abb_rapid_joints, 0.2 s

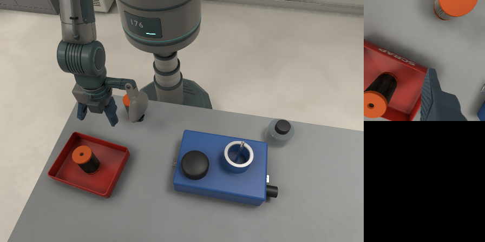R joints -10 46 102 0 31 -1, 579 94 148, 1 0 -100, -18 98 0, 78. Torso joints 299. Base. Camera 878 441 790, -48 -20 -85, -35 94 -3
MoveAbsJ [-9.8,46.3,102.1,-0.2,30.8,-0.7], vmax, fine, tool0;
g_MoveTo 78.5;
Set_torso [298.9];
Set_base [0.0,0.0,0.0];

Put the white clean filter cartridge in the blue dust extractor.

MoveAbsJ [-12.7,42.2,113.3,-0.3,24.3,0.0], vmax, fine, tool0;
Set_base [-0.1,-0.1,0.0];
